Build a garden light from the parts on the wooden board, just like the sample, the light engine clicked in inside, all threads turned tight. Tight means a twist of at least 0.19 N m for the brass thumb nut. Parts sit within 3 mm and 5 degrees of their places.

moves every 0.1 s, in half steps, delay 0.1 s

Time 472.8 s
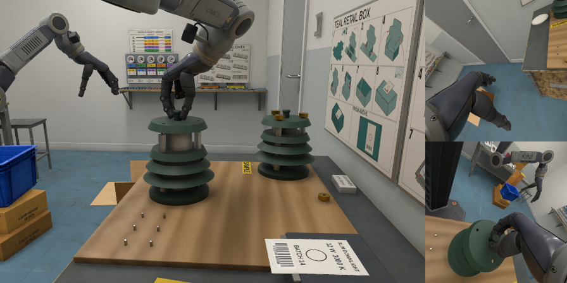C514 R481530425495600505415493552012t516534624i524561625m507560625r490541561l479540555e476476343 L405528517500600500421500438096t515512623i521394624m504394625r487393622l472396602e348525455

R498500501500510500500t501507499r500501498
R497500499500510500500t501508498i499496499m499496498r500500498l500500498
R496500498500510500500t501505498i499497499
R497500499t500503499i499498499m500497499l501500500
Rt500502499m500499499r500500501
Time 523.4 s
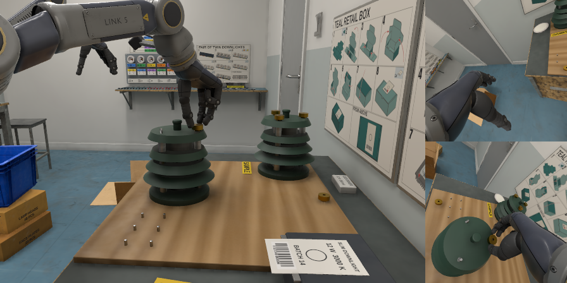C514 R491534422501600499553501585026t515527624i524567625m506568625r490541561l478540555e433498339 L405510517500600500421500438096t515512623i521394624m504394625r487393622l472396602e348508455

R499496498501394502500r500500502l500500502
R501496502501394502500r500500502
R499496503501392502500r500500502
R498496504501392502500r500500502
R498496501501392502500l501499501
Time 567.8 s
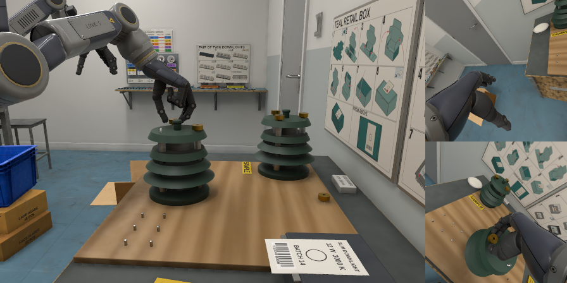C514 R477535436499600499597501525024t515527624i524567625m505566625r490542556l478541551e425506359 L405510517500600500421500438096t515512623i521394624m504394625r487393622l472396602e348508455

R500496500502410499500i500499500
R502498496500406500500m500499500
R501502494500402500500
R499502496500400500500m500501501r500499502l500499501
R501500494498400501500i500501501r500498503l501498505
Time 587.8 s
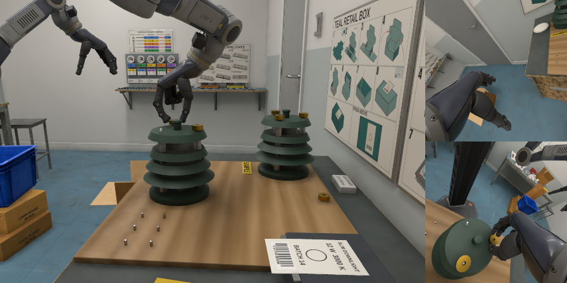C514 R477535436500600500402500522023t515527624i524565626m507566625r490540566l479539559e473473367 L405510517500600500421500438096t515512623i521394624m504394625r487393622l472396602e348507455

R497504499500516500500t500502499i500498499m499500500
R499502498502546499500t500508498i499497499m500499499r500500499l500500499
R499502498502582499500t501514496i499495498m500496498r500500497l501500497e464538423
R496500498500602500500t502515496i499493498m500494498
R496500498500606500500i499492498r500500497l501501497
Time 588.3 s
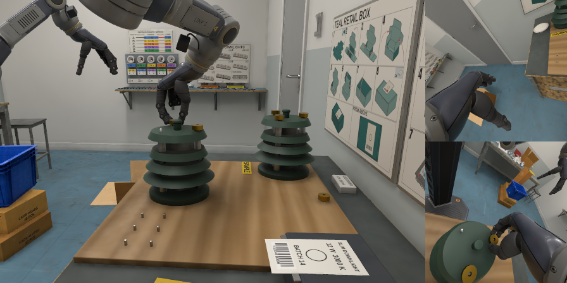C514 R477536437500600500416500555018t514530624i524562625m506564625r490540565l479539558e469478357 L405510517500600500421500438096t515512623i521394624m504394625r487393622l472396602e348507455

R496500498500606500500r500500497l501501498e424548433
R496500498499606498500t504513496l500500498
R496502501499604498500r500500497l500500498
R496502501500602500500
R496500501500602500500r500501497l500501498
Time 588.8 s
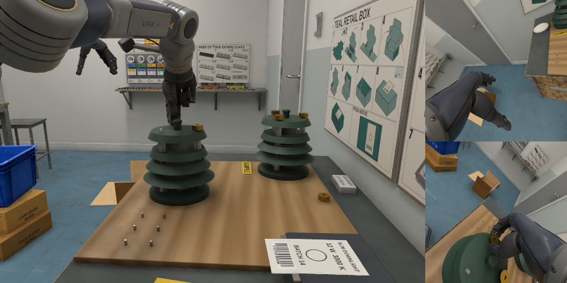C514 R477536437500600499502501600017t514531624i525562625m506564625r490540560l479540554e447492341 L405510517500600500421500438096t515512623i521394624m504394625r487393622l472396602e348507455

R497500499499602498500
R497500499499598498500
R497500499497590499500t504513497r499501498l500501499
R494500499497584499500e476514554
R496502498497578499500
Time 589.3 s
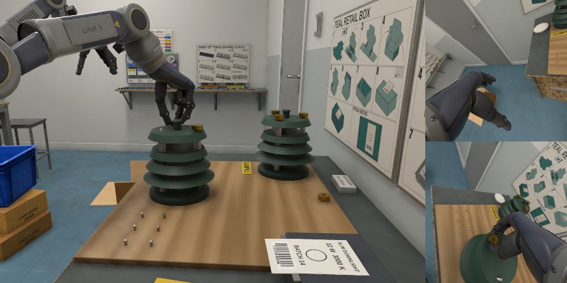C514 R477536437500600501581500558017t514530624i524561625m506563625r490541557l479541552e420506355 L405510517500600500421500438096t515512623i521394624m504394625r487393622l472396602e348507455

R496502498497576499500t505514496r500502499l500501499
R496502498497578499500e583486539
R497502499498588501500
R497500499498590501500
R496498501499558498500
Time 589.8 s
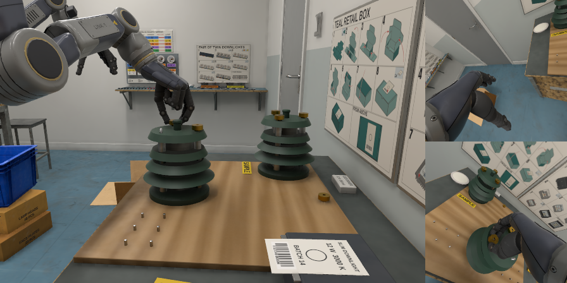C514 R477536437500600500599500484017t516531624i525562626m506563625r490543556l478542551e434504366 L405510517500600500421500438096t515512623i521394624m504394625r487393622l472396602e348508455

R496498501499522498500
hold
hold
R497500499499496503500t502509497i498493498m500495498
R497500499499488503500t500503499i499498499m500498499
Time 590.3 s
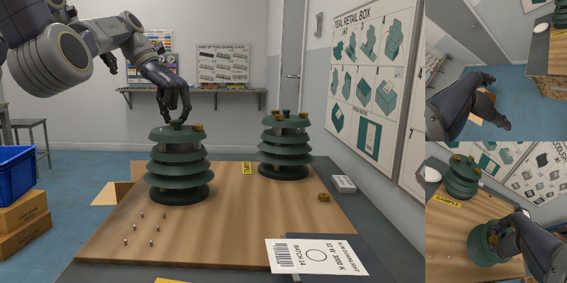C514 R477536437501600500591499459017t516531624i525563626m506564625r490543556l478542551e439502372 L405510517500600500421500438096t515512623i521394624m504394625r487393622l472396602e348508455

R499498498498454501500t500499500i500501500m500501500e482508462
R498498497500420500500t500498500i500502500m500502500
R496496498501408502500t500497500i500503500m500503500e425520434
R496496498500410500500t499497500i500503500m500503500e420516452
R499496498502412499500i500502500e429510468
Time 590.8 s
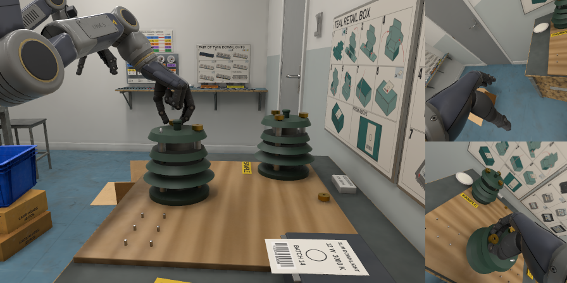C514 R477536437499600499600501508022t516528624i525566626m506566625r490543556l478542551e429505361 L405510518500600500421500438096t515512623i521394624m504394625r487393622l472396602e348508455

R500494500502410499500e463502469
R500494500502408499500m500499500e523488451
R501500497500404500500i500501500r500498504l500498503
R499502496500400500500l501497505
R499500496501398502500m500501500r500498507l501498506
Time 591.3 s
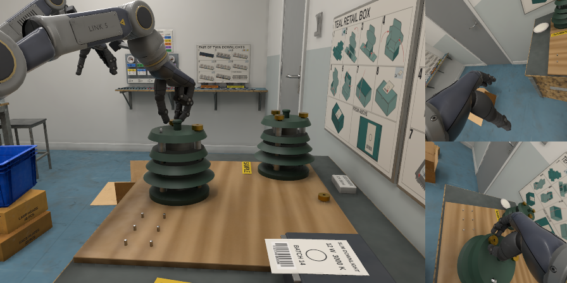C514 R477535437500600499557501582026t516526624i525568626m506567625r490543557l478542551e428503349 L404510518500600500421500438096t515512623i521394624m504394625r487393622l472396602e348508456

R499500496499396503500i499500499m500501500r500500504
R501498497501394502500r500500504l500500504
R500496500501392502500l500500502
R501496502501392502500r500500502l500500502
R499496503501392502500
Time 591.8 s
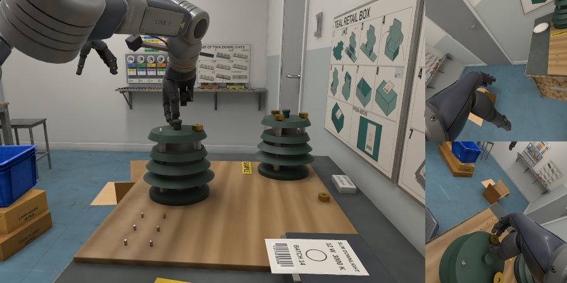C514 R477535436501600499462501593027t516526624i524568625m506568625r490541564l478539559e457486344 L405510517500600500421500438096t515512623i521394624m504394625r487393622l472396602e348508455

R498496501501390502500r500499501
R498496501501392502500r500499501e556446600
R498496501500426500500
R498496501500470500500
hold
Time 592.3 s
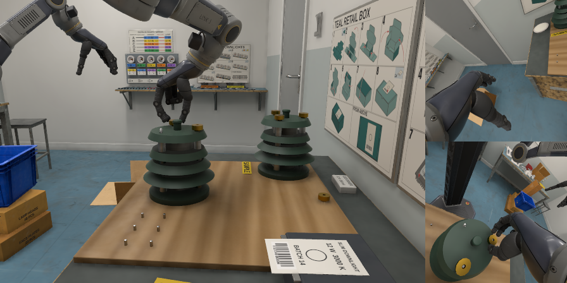C514 R477535437500600500403500525027t516526624i524568625m506568625r490540566l478540559e473473366 L405510518500600500421500438096t515512623i521394624m504394625r487393622l472396602e348508455

hold
R498504497t499501500m500498500
R497510499t499504500i500497500m500495500
R497508499500508500500
R497502499500524500500t500501500i500497500m500495500
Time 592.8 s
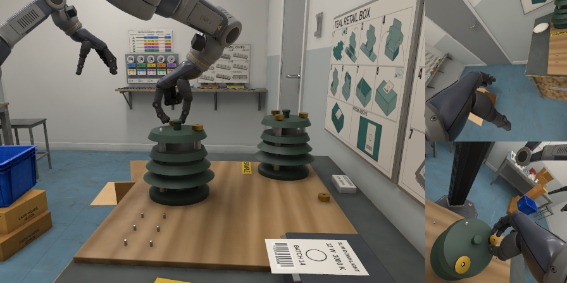C514 R477536437500600500402500522024t515527624i524568625m506566625r490540566l478540559e473473367 L405510517500600500421500438096t515512623i521394624m504394625r487393622l472396602e348508455

R496500498499558498500t500499500i500497501m500496500
R498500497499590498500i500497501m500499500e460538418
R498498497502604499500i500496500
R498498497502606499500t501506499i500499499m500497499
R498500497500606500500t501512497i499497498m500493497r500500498l501500498e423546438
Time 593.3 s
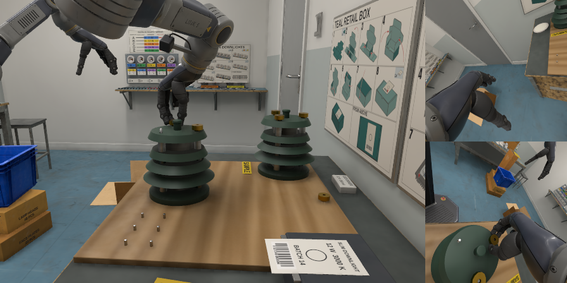C514 R477536437500600499434501575021t515527625i524563626m506564626r490540566l478540559e464482351 L405510517500600500421500438096t515512623i521394624m504394625r487393622l472396602e348508455

R499500498500606500500t502515496i499496498m500490496r500500497
R499500498500604500500i499495498l501500497
R497498499500602500500t501511497r500500497
R497498499499602498500t500511497r500500497l500500498
R499498498499602498500r500500497l500500498
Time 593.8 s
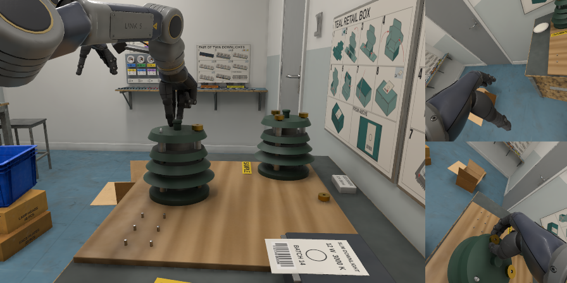C514 R477536437499600500527500596017t516531624i523562624m507564626r490540563l479540557e440496341 L405510518500600500421500438096t515512623i521394624m504394625r487393622l472396602e348508455

R499498498499596498500r500500497l500500498
R498498497497588499500
R497500495497582499500r500501497l500501498e494510545
R497500495497576499500
R497500495498574501500
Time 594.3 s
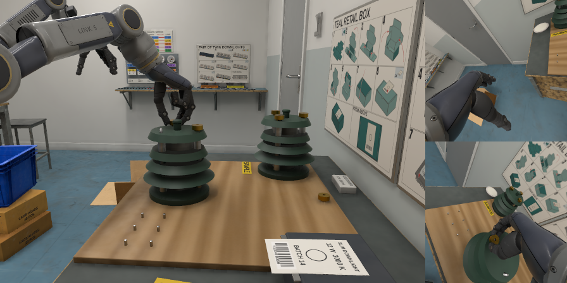C514 R477536437500600500591500541017t515531624i523562624m507564626r490540559l479540554e420507357 L405510518500600500421500438096t515512623i521394624m504394625r487393622l472396602e348508455

R497500495498578501500m499489496r499501499l500501498
R497500495497586499500e585476559
R496498498497584499500
R496496498498552501500t498512496m499490496r500502499
R496496498498518501500
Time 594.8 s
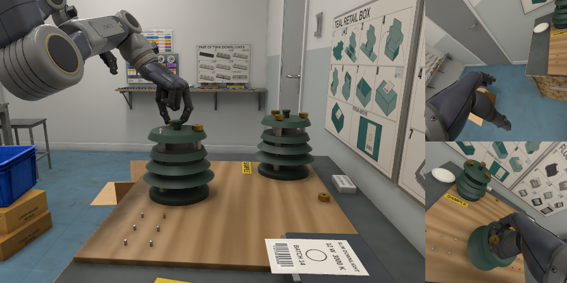C514 R477536437501600500594500466017t516531624i523562624m507563626r490541557l478541551e437502370 L405510518500600500421500438096t515512623i521394624m504394625r487393622l472396602e348507455

hold
hold
R496498498500496500500t499508498i500497500m500493497
R498498497500488500500t500503499i500499500m500498499
R498496497499454503500t500499500i500501500m500501500
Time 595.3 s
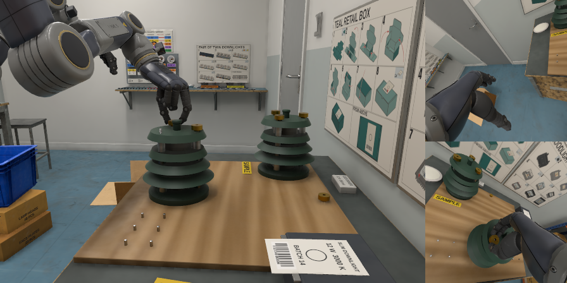C514 R477536437501600500591499459017t515530624i523562624m506564626r490543556l478541551e439502372 L405510518500600500421500438096t515512623i521394624m504394625r487393622l472396602e348508455

R498496497499418503500t500498500i500503500m500503500e451518437
R498496497500406500500t499497500i500503500m500503500
R498496497500408500500e420516452
R497494499502410499500e430510467
R498494501502412499500t500501500m500501500
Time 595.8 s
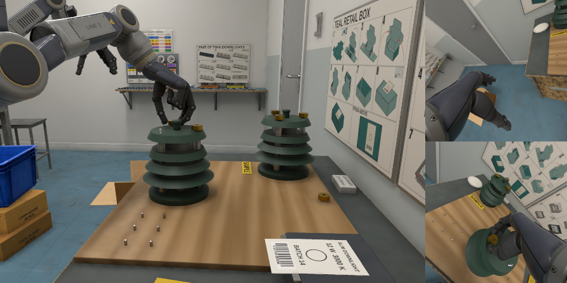C514 R477536436499600499597501525024t516527624i524566625m506567626r490543556l478541551e424506359 L404510517500600500421500438096t515512623i521394624m504394625r487393622l472396602e348508455

R501494502502412499500t500501500e518490455
R500498500502404499500t499500500m500502500r500498504l500499503
R499500496500398500500i500501500m500501499r500499504
R499500496501396502500
R501498497503406501500t500499500r500500503l500500503
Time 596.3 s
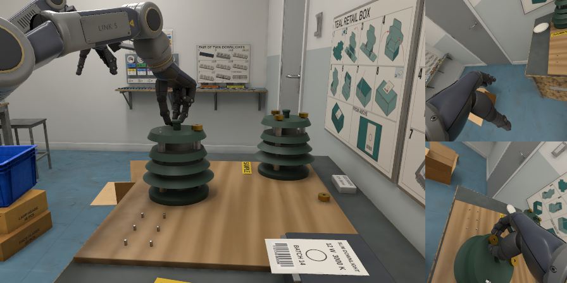C514 R477535437500600498542501591025t515527624i524566625m506569626r490541559l478541553e433501345 L405510518500600500421500438096t515512623i521394624m504394625r487393622l472396602e348508456

R503494501503444501500i500501500r500500503
Rr500501503l500500503
Rr500500502
Rm500499500r500500502
R497500499t500504500i500497500m500495500r500498503l501499503
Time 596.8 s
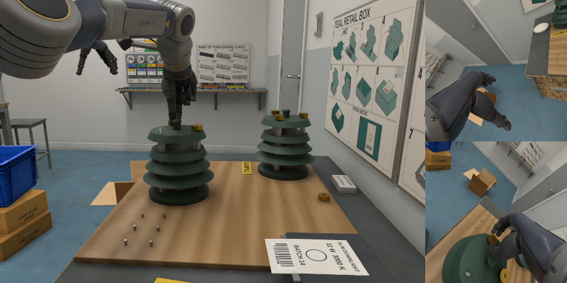C514 R477535437500600499499501600026t515526624i524567625m506568625r490542563l478540557e448492341 L405510518500600500421500438096t515512623i521394624m504394625r487393622l472396602e348508455

R498506501
R497510502t500504500i500497500m500495500l501499502
Rt500499500i500497500m500496500
R497502502i500497501
R498502501502506499500i500497501
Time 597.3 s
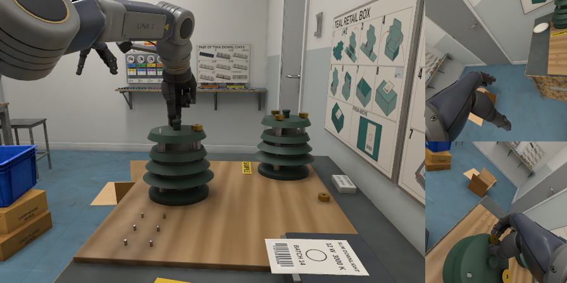C514 R477536437500600499499501600020t514527624i524564625m506563625r490540566l479539560e447493342 L405510517500600500421500438096t515512623i521394624m504394625r487393622l472396602e348508455

R497504499502514499500t502516496i499496498m500495497r500500499l500500498
R497502499500528500500t503524493i499492497m500491496r500500497
R497504499500540500500t503525492i499492496m499490495l501500497e464520504
R496504501500546500500t505527491i498489496m499488495r500500497
R497504502500546500500t506531488i497487495m499486493r500500497l501501497
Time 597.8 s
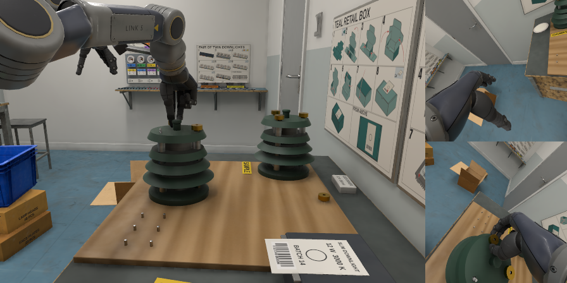C514 R477537437500600500518500598016t513529624i524561625m506561625r490540564l479539558e441496342 L405510517500600500421500438096t515512623i521394624m504394625r487393622l472396602e348508455

R497502502500528500500t508534485i497485494m499484492r500500497
Rt509538482i498483493m499482491r500500497l500500498
Rt510540480i498482492m500481490r500500497l500500498
Rt510538481l500500498
R497502502500510500500t509534485i496485494m500484492r500501498l500501498
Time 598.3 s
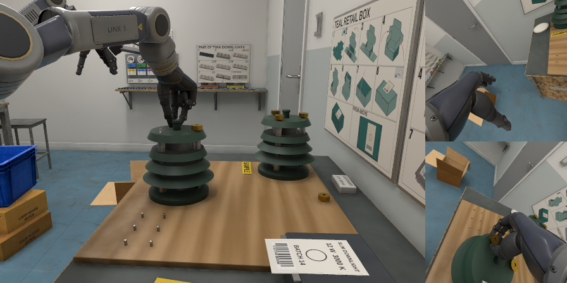C514 R477537437500600499539500592014t512531624i525561624m505560624r490540559l479540554e434500344 L405510517500600500421500438096t515512623i521394624m504394625r487393622l472396602e348508455

R492504503500546500500t506531487i496487495m495486493r500501498l500501498
R492502503500574500500t507528489i497489496m496488494
R494502502502552499500t508524491i498490496m498489495r500501499l500501499
R497502502502518499500t508523492i498490496
Rt508521493i498491497m500490496r499502499
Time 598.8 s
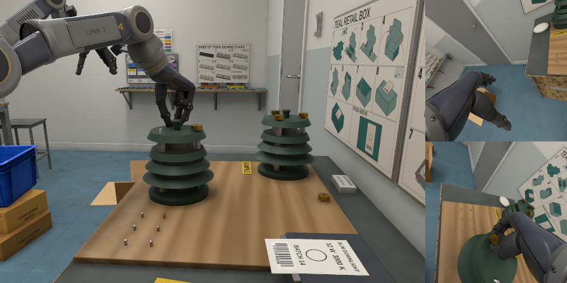C514 R477537437500600500570500572015t512530624i524561625m506560624r490541557l478541551e422505352 L404510517500600500421500438096t515512623i521394624m504394625r487393622l472396602e348508455

Rt508526491i498489496m500488495
R497502502500508500500t509529488i498487495m500487493
R495502503500536500500t509530488m500486493
R495504503500562500500t509532487i497484495m500484493
R495504503500558500500t509534485i497484494m499483492
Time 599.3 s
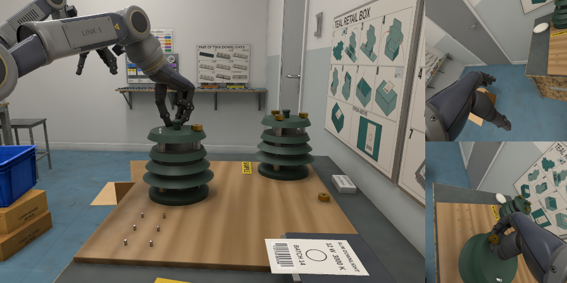C514 R477537437500600500578500562015t513530624i524561624m506560624r490543556l478542551e418506355 L405510517500600500421500438096t515512623i521394624m504394625r487393622l472396602e348508455

R495502503500532500500
Rt510528489i497488495m498485493r500501499l500500499
Rt511525491i497490496m500487494
Rt511525492m500488495
Rt511526491i498489496
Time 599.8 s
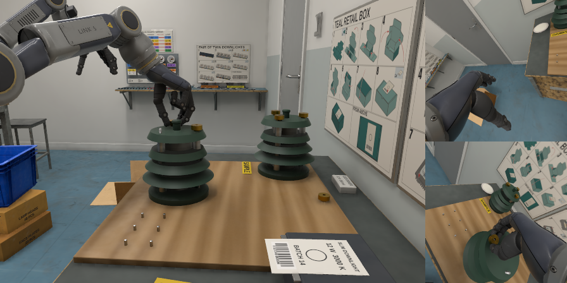C514 R477537437500600499592500539015t512530624i523561625m505560625r490543555l478542550e419507359 L405510517500600500421500438096t515512623i521394624m504394625r487393622l472396602e348508455

R495504503500516500500
R496506501500548500500
R497504502500558500500
R498504504502536499500i498487496m500486494r500500501l501500501
hold
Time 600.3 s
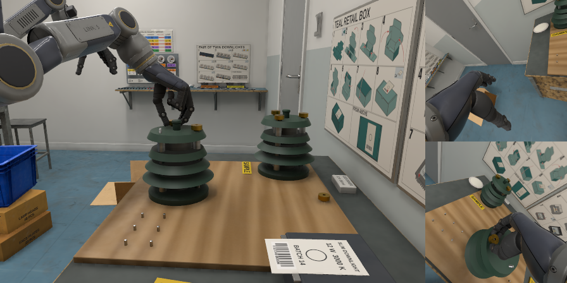C514 R477537437500600499599500513016t512530624i523562625m505560625r490543555l478542550e426506361 L405510517500600500421500438096t515512623i521394624m504394625r487393622l472396602e348508455

hold
R496504501500542500500t512525491i498489496m501487494
R497504502500574500500
R498504504500554500500t512521494i498491497m500488495e552484542
Rt513521493
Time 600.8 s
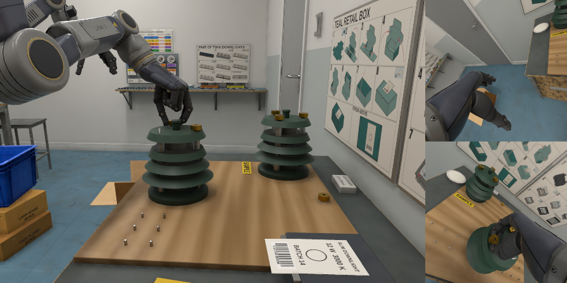C514 R477537437501600500598499482016t511530624i523561625m507561625r490543556l478542551e434504367 L405510517500600500421500438096t515512623i521394624m504394625r487393622l472396602e348508455

Rt515522493
Ri499492497
R497504502500506500500t516524492i499490497m499486494
R497504502500526500500
R497504502500542500500
